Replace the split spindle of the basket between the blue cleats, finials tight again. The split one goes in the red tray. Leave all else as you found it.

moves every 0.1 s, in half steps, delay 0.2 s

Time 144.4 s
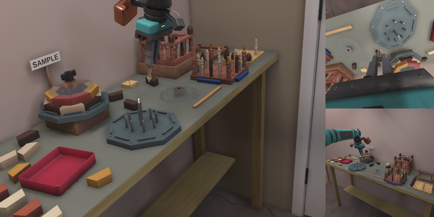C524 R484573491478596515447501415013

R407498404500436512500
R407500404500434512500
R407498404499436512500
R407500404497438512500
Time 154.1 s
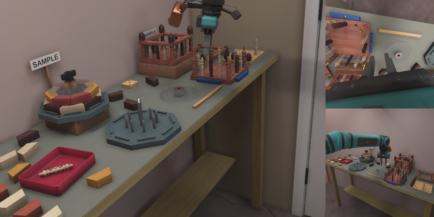C524 R533586552485599503475499403028

R588498602499518492500
R588500602499518492500
R588500602499518492500
R588500600497518492500
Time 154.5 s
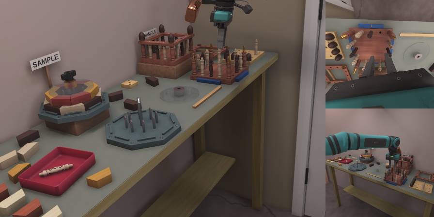C524 R548586570489599503465499406028

R588498600497518492500
R586500600497516492500
R586500600499516492500
R586498600499514494500
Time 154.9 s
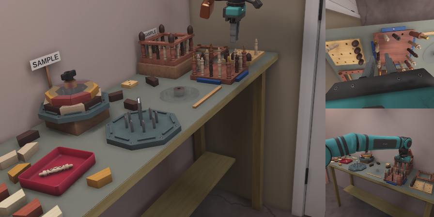C524 R563587588494600502455499411028

R586498600499512494500
R585500597499510496500
R578506588499508496500
R567512575
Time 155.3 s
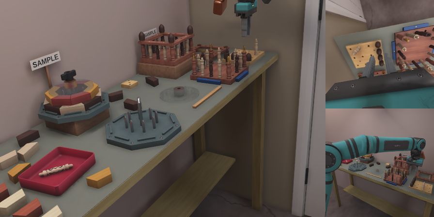C524 R578587606498600501447499415028

R544524550
R523532527
R507526507
R502512500
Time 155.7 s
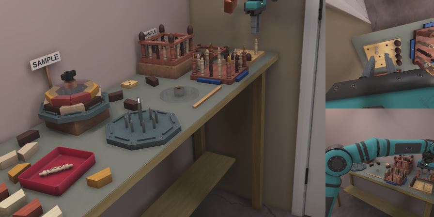C524 R590589620499600499444499417028

hold
hold
hold
hold
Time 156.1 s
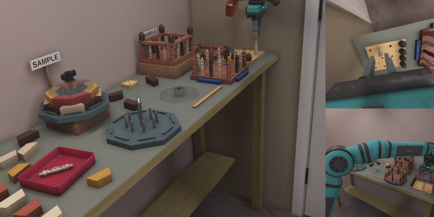C524 R591593622500600500444500417028

hold
R499498496
R497498494
hold
R497496496
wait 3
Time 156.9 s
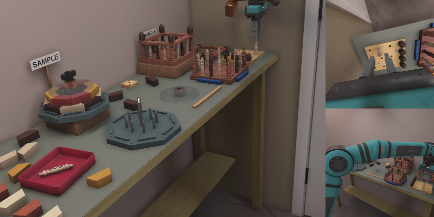C524 R591593621500600500444500417028

R500508498
R500520498
R500534498
R500540498
R500536498
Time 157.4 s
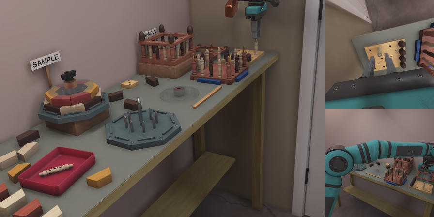C524 R590594622500600500444500417028

R498528498
R498514498
hold
hold
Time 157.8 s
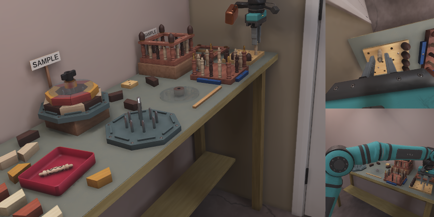C524 R591601622500600500444500417028

R500498496
hold
R500498496500502500472
R500496498
hold
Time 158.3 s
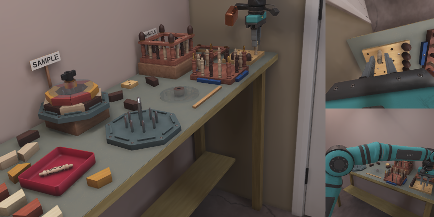C524 R590602622500600500444500417028

hold
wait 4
R500488498
R500474498
R500454498500498498500
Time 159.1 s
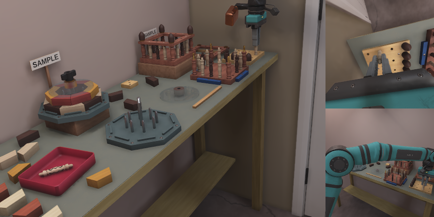C524 R590602622500600500444499417012

R499434496500492498500
R497410494500478500500
R494394487500464500500
R484394470500452500500
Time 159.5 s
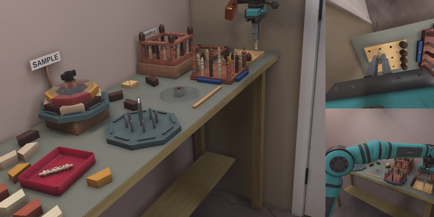C524 R590596622500600500445500417012

R471410446500444500500
R456442420500438500500
R444468402500436500500
R437488391500434500500
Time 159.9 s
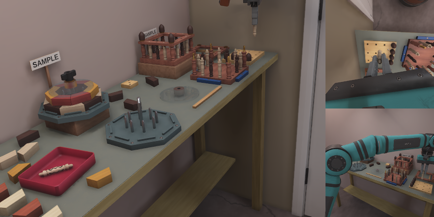C524 R587578616500600500473500404012

R435494389500434500500
R436496387500432502500
R436498387498432502500
R436498387498434502500
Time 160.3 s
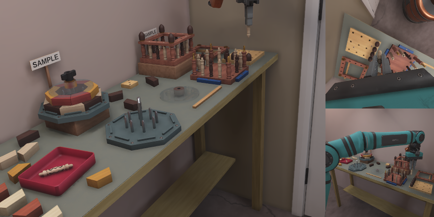C524 R577575598501600501513501401012

R437498389498434500500
R437498389500434500500
R439498392500434500500
R446504402500442502500
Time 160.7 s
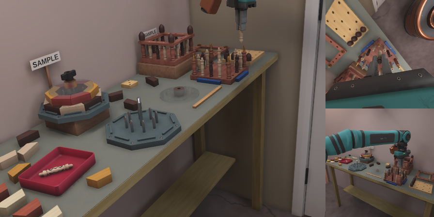C524 R565575579500600500551500414012

R455516422498452502500
R472542450498464502500
R485566474498474500500
R495570489
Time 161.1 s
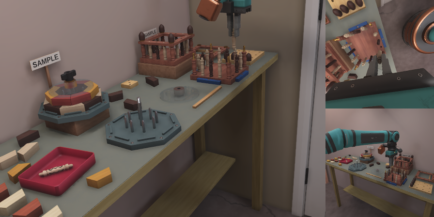C524 R556577563500600500577500437012

R499558496500494500500
R500532498
R502514498
hold
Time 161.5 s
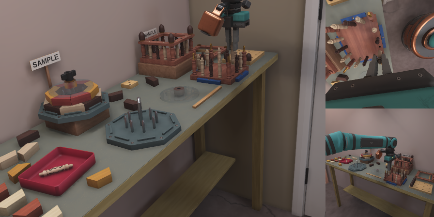C524 R555589561500600500583500444012

R502498498
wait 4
R504498500
hold
hold
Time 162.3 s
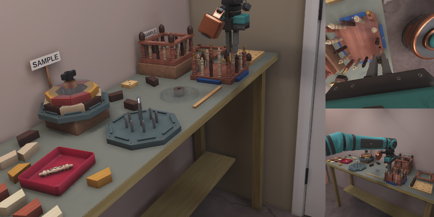C524 R555590561500600500583500444012

hold
hold
R500512498
R500526498
R500540498
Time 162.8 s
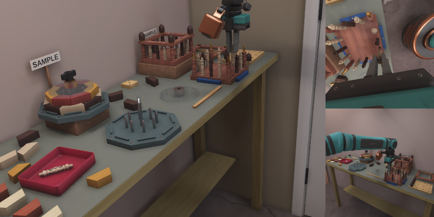C524 R555590561500600500583500444012

R500542498
R500536496
R500528496
R502520498
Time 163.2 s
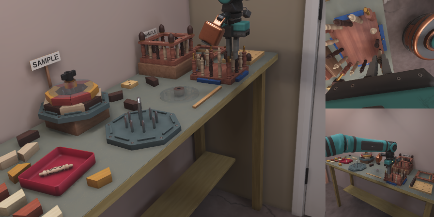C524 R555597561500600500583500444012

R502516500
R502516500
R500518498
R500514498
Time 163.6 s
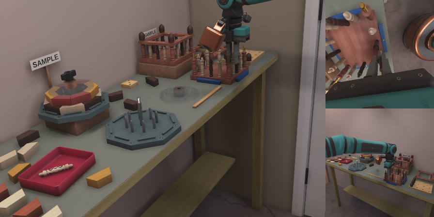C524 R555600561500600500583500444012

hold
R500504498
R500500498
R500498498
hold
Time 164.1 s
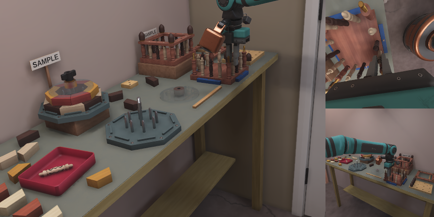C524 R555601561500600500583500444012

hold
R502498498500500500524
hold
hold
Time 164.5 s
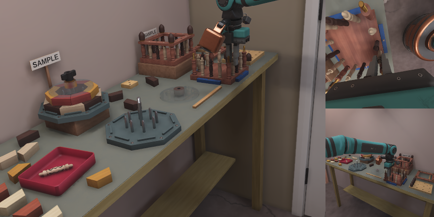C524 R555601561500600500583500444014

hold
R500490498
R500476498
R500456498
R502432500
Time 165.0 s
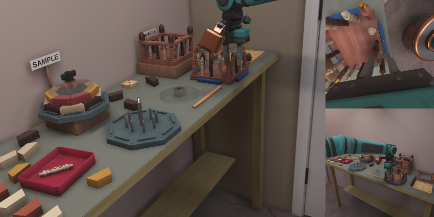C524 R555601561500600500583500444036

R501424508500506500500
R497430524500512500500
R492452551500528500500
R488474581500546500500
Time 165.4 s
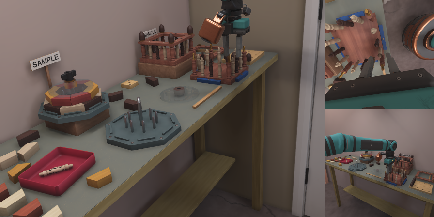C524 R555592561500600500582500443036

R487490605500562500500
R485498617500572500500
R483498621502574500500
R483498621502576500500
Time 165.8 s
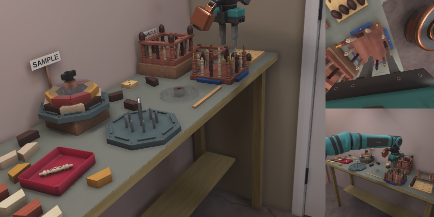C524 R553586573500600500567499425036

R483498621502576500500
R483500621502576500500
R479502618502576500500
R471504617502576500500
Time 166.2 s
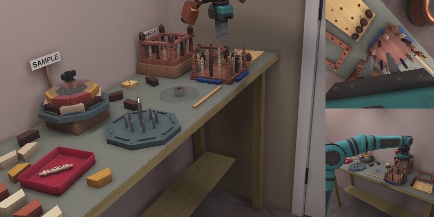C524 R550586594500600499526499404036

R463506614502576500500
R454510611500576500500
R445522602500570500500
R438538591502558500500
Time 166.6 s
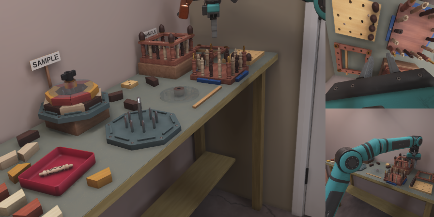C524 R545587615500600500480500402036

R443558571502540500500
R456578549
R472580527
R489570511
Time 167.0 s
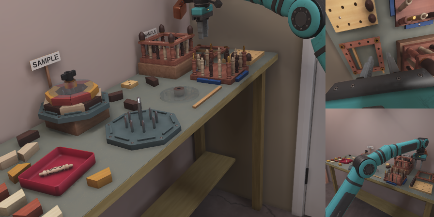C524 R535593632500600500446500416036

R496544500
R500522496
hold
hold
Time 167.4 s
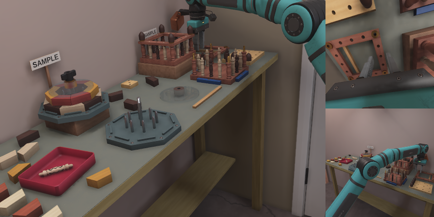C524 R532606636500600500443500418036

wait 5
R498496498
hold
hold
hold
R500512498
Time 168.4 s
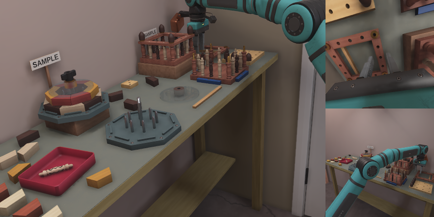C524 R531607636500600500443500418036

R500528498
R500540496
R500538496
R500522496
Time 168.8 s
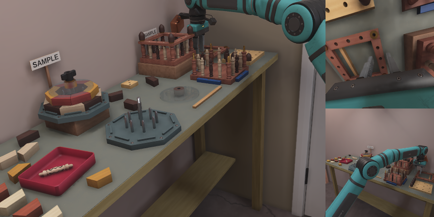C524 R531610636500600500443500418036

hold
hold
hold
R500498498500502498464
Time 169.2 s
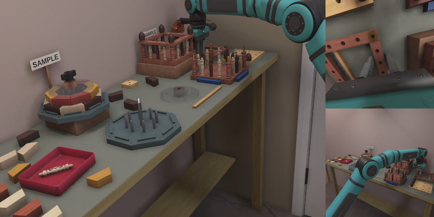C524 R531614636500600500443500418036

hold
hold
R500498498500500500500
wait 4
R500488498
R500474498
R502452498
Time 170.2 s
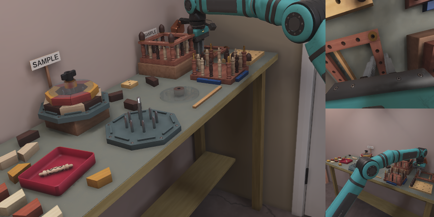C524 R531614636500600500443500418024

R502434498
R504416497
R509406491
R525408479
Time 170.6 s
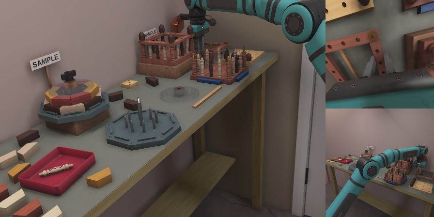C524 R531608636500600500443500418024

R542418467
R560440453
R573462445
R580480438
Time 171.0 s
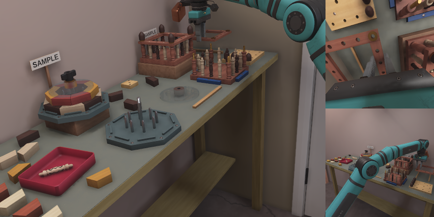C524 R535593633500600500443500418024

R584488438
R585490436
R581490434
R572490426
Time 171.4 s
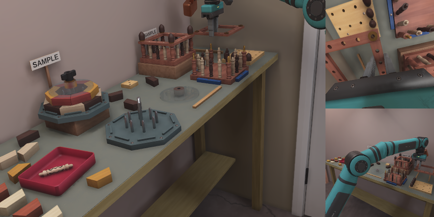C524 R548588624500600500443500418024

R561490417
R536492408
R510494403502498500500
R480496403
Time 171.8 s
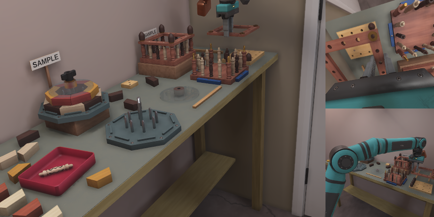C524 R561587612500600500443500418024

R461498406
R447500409
R442500412
R441500412
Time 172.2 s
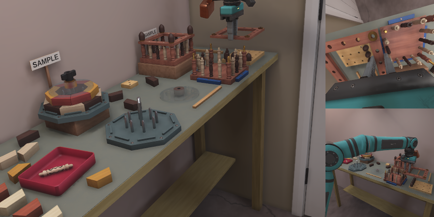C524 R560587595500600500443500418024

R440498414500500500500
R442500414
R442500416
R446498419
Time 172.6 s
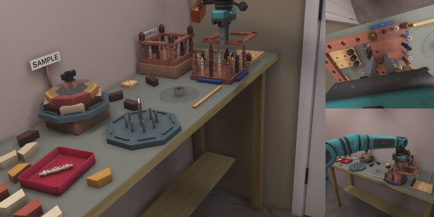C524 R550588580500600500443500418024

R451500427
R464506447
R478510465
R490508483
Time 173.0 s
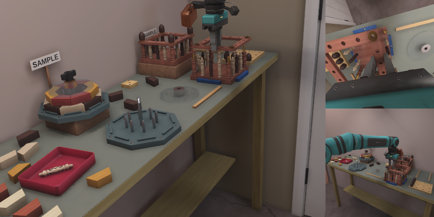C524 R540588566500600500443501418024

R497502492
R500498498
hold
hold
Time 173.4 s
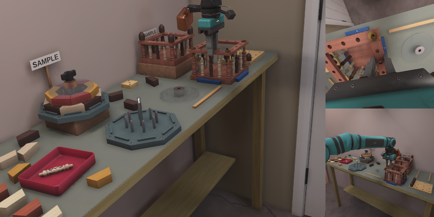C524 R537590562500600500443500418024

hold
hold
R502498500
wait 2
R504498500
R504500499
R502502498
R502504498
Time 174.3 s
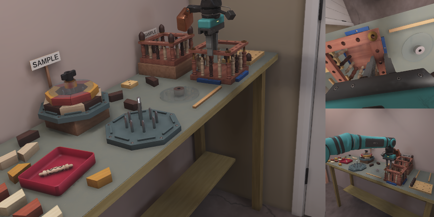C524 R537590562500600500443500418024

R502506498
R502508498
hold
hold
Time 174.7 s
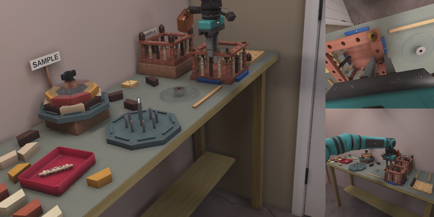C524 R538592562500600500443500418024

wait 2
R502500500
R502502498
R502506498
R502506498
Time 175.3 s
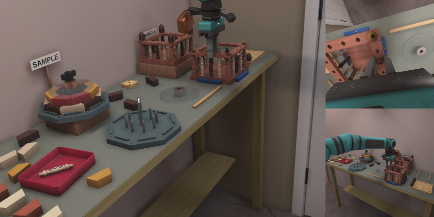C524 R537593562500600500443500418024

R500508500
R500510500
R500512500
R502514498
